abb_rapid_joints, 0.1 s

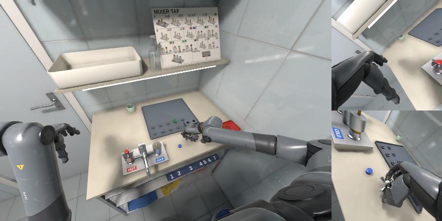R joints 19 72 -52 108 59 -29 5, 519 -281 25, 0 1 -100, 80 60 0, 7, tips 16 28 108, 25 60 109, 6 44 68, -13 41 60. L joints 11 8 2 138 7 -112 7, 468 267 272, 0 0 -100, -100 0 0, 96, tips 17 13 122, 29 -106 123, 6 -107 125, -18 -107 121. Torso joints 761. Base. Camera 131 -22 681, 71 -19 -68, -26 -96 0
T_ROB_R: MoveAbsJ [18.9,72.1,-51.6,107.7,59.2,-28.5,5.4], vmax, fine, tool0;
T_ROB_R: g_MoveTo 7.1;
T_ROB_R: Set_thumb [15.8,28.4,107.6];
T_ROB_R: Set_index [25.1,59.8,109.4];
T_ROB_R: Set_middle [5.6,44.1,67.7];
T_ROB_R: Set_ring [-13.3,40.6,59.6];
T_ROB_L: MoveAbsJ [10.7,7.8,1.7,138.4,6.7,-111.6,7.2], vmax, fine, tool0;
T_ROB_L: g_MoveTo 96.0;
T_ROB_L: Set_thumb [16.9,12.7,122.0];
T_ROB_L: Set_index [29.1,-106.0,123.5];
T_ROB_L: Set_middle [5.6,-106.9,124.6];
T_ROB_L: Set_ring [-18.0,-107.0,121.0];
Set_torso [760.8];
Set_base [0.0,0.0,0.0];

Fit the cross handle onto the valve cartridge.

T_ROB_R: MoveAbsJ [17.4,74.1,-48.4,113.5,54.2,-32.2,13.5], vmax, fine, tool0;
T_ROB_R: g_MoveTo 0.0;
T_ROB_R: Set_thumb [18.2,36.8,104.4];
T_ROB_R: Set_index [24.2,49.3,104.0];
T_ROB_R: Set_middle [5.6,44.1,64.7];
T_ROB_R: Set_ring [-13.3,41.6,57.6];
T_ROB_L: MoveAbsJ [10.6,7.8,1.8,138.5,6.7,-111.6,7.2], vmax, fine, tool0;
